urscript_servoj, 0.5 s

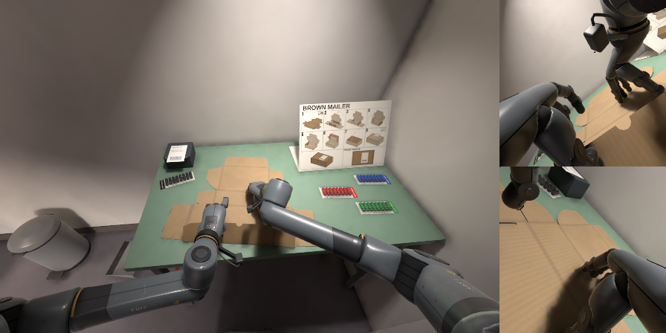R joints 31 33 -59 97 16 -56 47, 568 -31 16, 3 0 -100, 92 39 2, 96, tips 18 -12 122, 29 106 123, 6 109 124, -18 107 121. L joints 18 51 -73 118 -42 -68 99, 475 88 75, 52 -1 -85, -85 4 -52, 36, tips 18 -11 114, 27 -82 114, 6 -44 75, -13 -40 67. Torso joints 716. Base. Head -1 45. Camera 128 -1 654, 71 -1 -70, -1 -100 0
servoj([0.5415, 0.5775, -1.0307, 1.6932, 0.2822, -0.9720, 0.8176]) # right
rq_move(0) # right
set_thumb([0.018, -0.012, 0.122]) # right
set_index([0.029, 0.106, 0.123]) # right
set_middle([0.006, 0.109, 0.124]) # right
set_ring([-0.018, 0.107, 0.121]) # right
servoj([0.3098, 0.8896, -1.2803, 2.0608, -0.7328, -1.1815, 1.7316]) # left
rq_move(160) # left
set_thumb([0.018, -0.011, 0.114]) # left
set_index([0.027, -0.082, 0.114]) # left
set_middle([0.006, -0.044, 0.075]) # left
set_ring([-0.013, -0.040, 0.067]) # left
set_torso([0.716])
set_base([0.000, 0.000, 0.0000])
set_head([-0.0110, 0.7802])

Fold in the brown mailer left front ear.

servoj([0.5255, 0.5720, -1.0404, 1.6687, 0.2606, -0.9414, 0.8235]) # right
rq_move(21) # right
set_thumb([0.018, -0.008, 0.123]) # right
set_index([0.029, 0.106, 0.124]) # right
set_middle([0.006, 0.101, 0.127]) # right
servoj([0.2205, 0.9321, -1.3066, 2.1808, -0.7879, -1.2427, 1.7057]) # left
rq_move(157) # left
set_thumb([0.018, -0.009, 0.114]) # left
set_base([0.000, 0.000, 0.0002])
